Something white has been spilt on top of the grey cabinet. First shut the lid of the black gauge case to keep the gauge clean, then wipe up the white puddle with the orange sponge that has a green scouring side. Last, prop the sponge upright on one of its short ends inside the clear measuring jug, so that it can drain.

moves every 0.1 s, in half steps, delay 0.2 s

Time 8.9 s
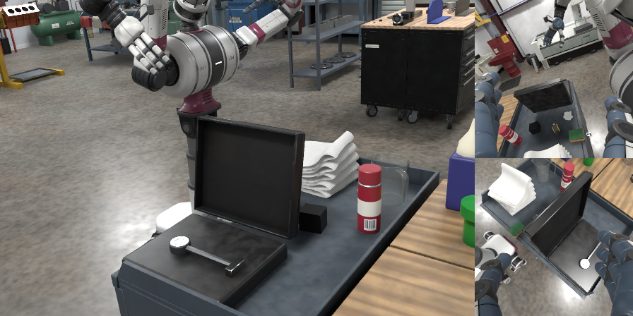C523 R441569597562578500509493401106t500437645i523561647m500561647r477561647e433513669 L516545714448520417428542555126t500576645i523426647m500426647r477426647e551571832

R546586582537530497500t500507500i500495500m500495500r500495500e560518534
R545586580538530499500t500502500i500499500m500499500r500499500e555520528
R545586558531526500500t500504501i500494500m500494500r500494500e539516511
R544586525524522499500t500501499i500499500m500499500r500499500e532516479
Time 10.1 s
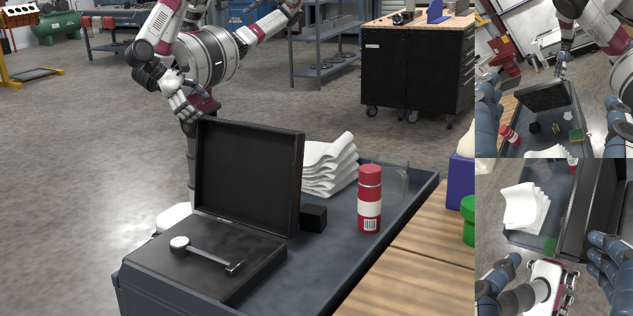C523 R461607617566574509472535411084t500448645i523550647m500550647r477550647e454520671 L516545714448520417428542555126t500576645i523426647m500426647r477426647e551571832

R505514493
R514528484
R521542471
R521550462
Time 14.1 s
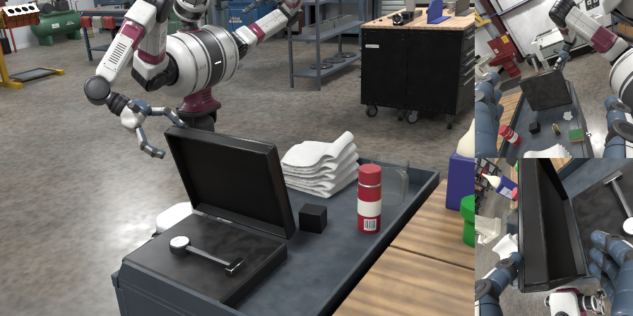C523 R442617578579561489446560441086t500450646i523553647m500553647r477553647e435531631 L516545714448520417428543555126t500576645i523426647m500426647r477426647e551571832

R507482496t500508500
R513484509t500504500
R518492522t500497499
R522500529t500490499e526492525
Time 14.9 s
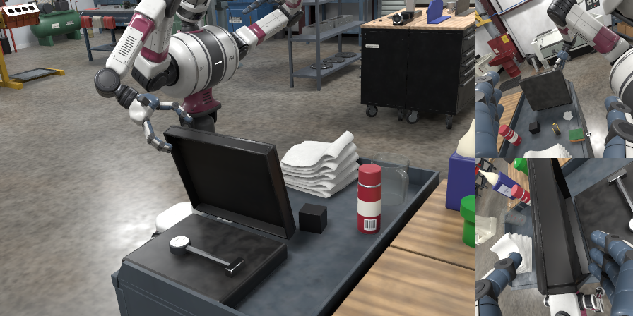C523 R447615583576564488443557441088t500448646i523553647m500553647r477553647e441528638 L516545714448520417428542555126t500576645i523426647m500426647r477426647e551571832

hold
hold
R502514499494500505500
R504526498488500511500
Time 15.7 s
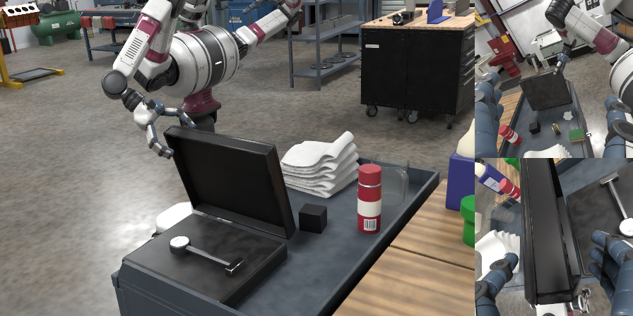C523 R448621583570569482439545435091t500445645i523553647m500553647r477553647e445529639 L516545714448520417428542555126t500576645i523426647m500426647r477426647e551571832

R467542454505506497500e473534439
R457542441516512487500e450540424
R454544436518524486500
R455550438517534489500
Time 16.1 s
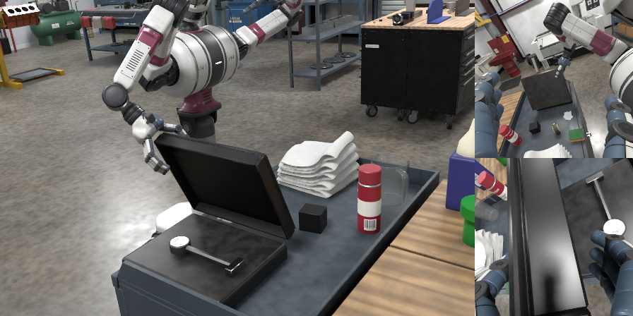C523 R444631575567571479436542436091t500444645i523553647m500553647r477553647e446535632 L516545714449520417428542555126t500576645i523426647m500426647r477426647e551571832

R458556440517542489500
R459562442518544486500e460550448
R461564446520544486500e460552453
R463564449521544485500i500501500e458550458
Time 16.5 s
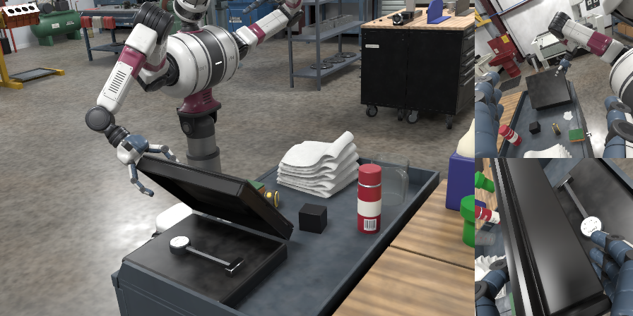C523 R434642562568568472428556459091t500444645i523554647m500553647r477553647e435544618 L516545714448520417428542555126t500576645i523426647m500426647r477426647e551571832

R468562456523544484500e459550463
R470562459522542482500e459548467
R473562464524542481500e459548472
R474562471524542481500e458548474
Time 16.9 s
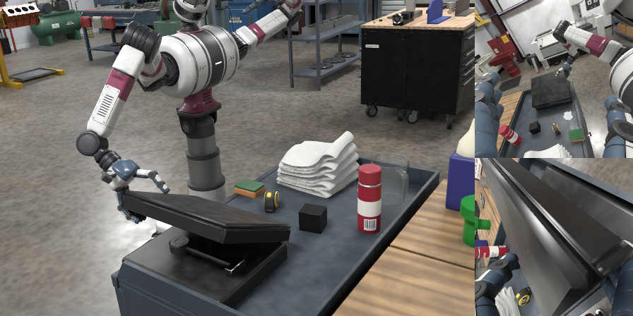C523 R426656551566565463428569492091t500444645i523555646m500553647r477553647e426555609 L516545714448520417428542555126t500576645i523426647m500426647r477426647e551571832

R474562475523540479500i500498500e460548478
R475560477521538480500
R475552490514524488500
R478542505i500498501
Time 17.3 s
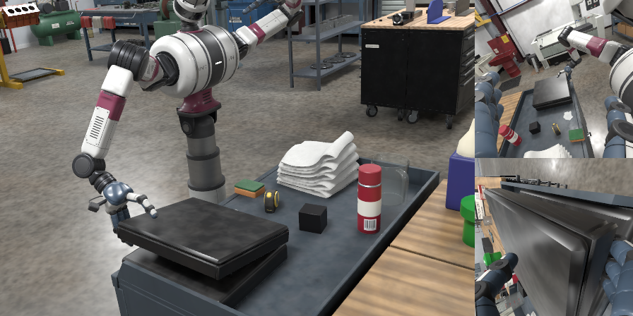C523 R420670545564562455442578525092t500444645i523555646m500554647r477553647e416566603 L516545714448520417428542555126t500576645i523426647m500426647r477426647e551571832

R481528512
R482524514m500503500r500505500
R483524511i500505500m500508500r500510500
R483522511i500509499m500512499r500515499
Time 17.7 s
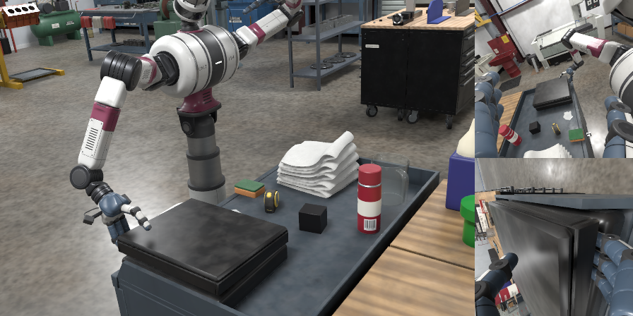C523 R417676545563561453447579531084t500444645i523547647m500546647r477544647e410573601 L516545714448520417428542555126t500576645i523426647m500426647r477426647e551571832

R483522511i500513499m500516499r500519499
R482522514i500516498m500520498r500523498
R475522517i500519498m500523498r500526497
R467518524i500521498m500525498r500529497
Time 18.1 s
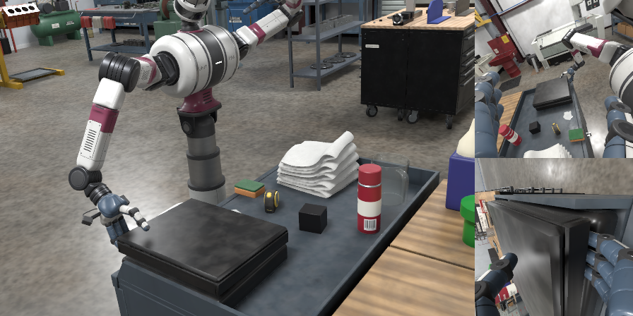C523 R415677546564561453447579531080t500444645i523543647m500541647r477539647e409574601 L517545715448520417428542555126t500576645i523426647m500426647r477426647e551571832

R464510525i500523497m500527497r500532496e494500501
R474494515i500512498m500513498r500515498
R484474513i500496500m500495500r500494501
R494466510i500492501m500490501r500487502
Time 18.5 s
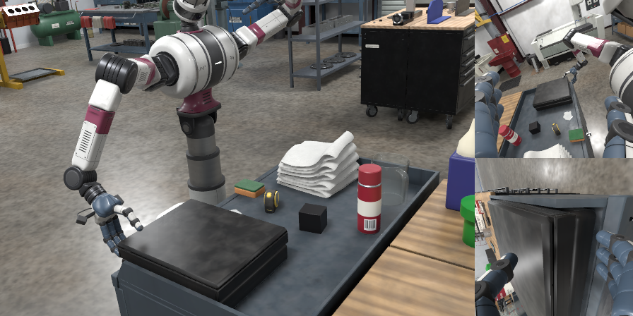C523 R409678550563562453446578532103t500444645i523562645m500564645r477567645e407574601 L516545714448520417428542555126t500576645i523426647m500426647r477426647e551571832

R497478504i500493501m500491501
Ri500496501m500495501r500494501
hold
R500500500
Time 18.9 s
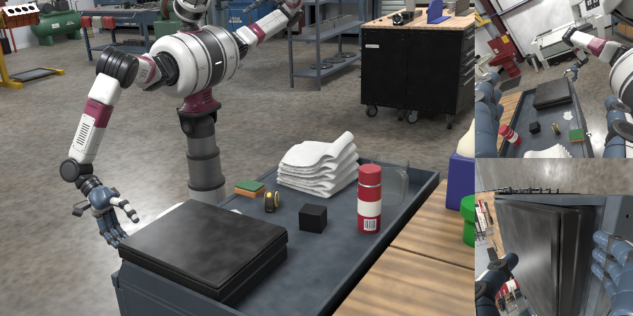C523 R408673552563562453446578532093t500445645i523556646m500556646r477556646e408570602 L516545714448520417428542555126t500576645i523426647m500426647r477426647e551571832

hold
Rt500497501i500507500m500503501r500507500
Rt500490501i500519498m500509501r500519497
Rt500486501i500537490m500515500r500539488
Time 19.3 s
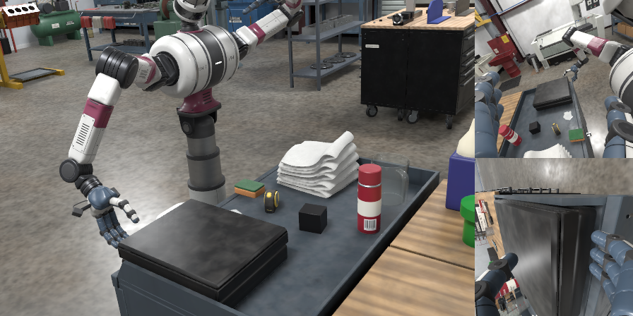C523 R408673552563562453446578532092t500444645i523554647m500554647r477554647e408570602 L516545714448520417428542555126t500576645i523426647m500426647r477426647e551571832

Rt500484499i500537486m500516499r500538485
Rt500489499m500511499
Rt500493499i500512492
Ri500507494r500506495
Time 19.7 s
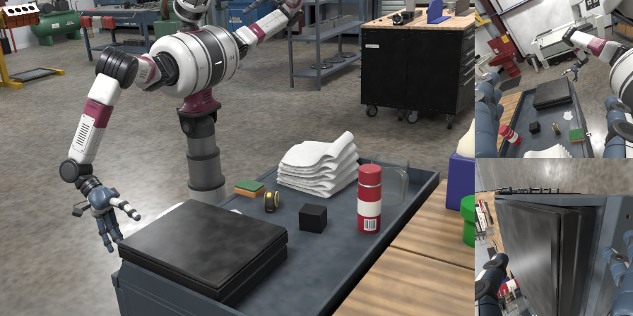C523 R408673552563562453446578532125t500429646i523592637m500571647r477594636e408570602 L516545714448520417428542555126t500576645i523426647m500426647r477426647e551571832

hold
hold
Re476488506
Re450478512
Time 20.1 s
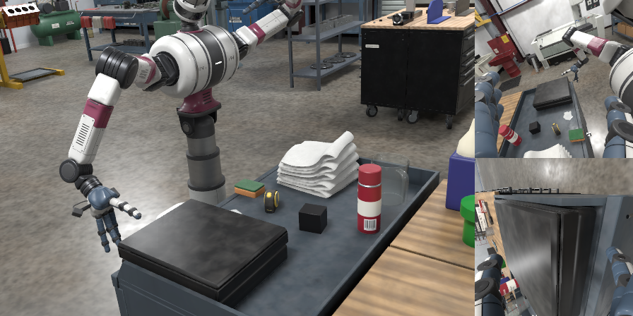C523 R408673552563562453446578532126t500424645i523601630m500574646r477602630e408570602 L516545714448520417428542555126t500576645i523426647m500426647r477426647e551571832

Re437476517
Re438480518
Re436486519
Re438488520
